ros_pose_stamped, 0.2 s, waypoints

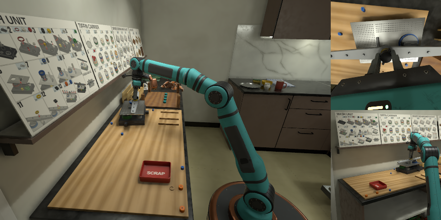R 800 -450 176, 14 4 -99, 27 -96 0, 29. Camera 575 646 579, 1 -91 -42, -100 -2 2
pose: {position: {x: 0.8000, y: -0.4500, z: 0.1757}, orientation: {x: -0.988, y: -0.136, z: -0.074, w: 0.009}}
gripper: {position: 0.0291}

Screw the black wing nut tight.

pose: {position: {x: 0.7996, y: -0.4491, z: 0.1763}, orientation: {x: -0.986, y: 0.148, z: -0.074, w: -0.009}}
gripper: {position: 0.0195}
